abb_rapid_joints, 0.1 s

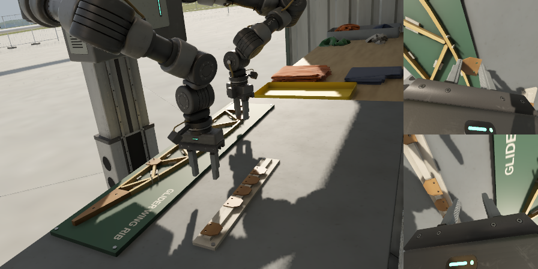R joints 82 10 -121 97 -59 -11 70, 447 -101 68, 0 0 -100, -96 -28 0, 51. L joints 66 47 -119 137 -68 -45 71, 241 297 69, 0 0 -100, 97 -25 0, 38. Torso joints 909. Base. Camera 1078 -646 498, -70 61 -36, 69 71 -13
T_ROB_R: MoveAbsJ [82.3,9.7,-121.2,96.8,-58.6,-11.0,69.8], vmax, fine, tool0;
T_ROB_R: g_MoveTo 50.9;
T_ROB_L: MoveAbsJ [65.9,47.2,-118.6,137.4,-67.7,-44.7,70.7], vmax, fine, tool0;
T_ROB_L: g_MoveTo 37.9;
Set_torso [908.7];
Set_base [0.0,0.0,0.0];

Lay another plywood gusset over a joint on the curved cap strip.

T_ROB_R: MoveAbsJ [82.7,9.0,-120.9,88.3,-57.8,-6.4,63.3], vmax, fine, tool0;
T_ROB_L: MoveAbsJ [62.2,53.9,-119.4,139.4,-64.2,-48.8,83.9], vmax, fine, tool0;
T_ROB_L: g_MoveTo 28.0;
Set_base [0.2,0.0,0.0];
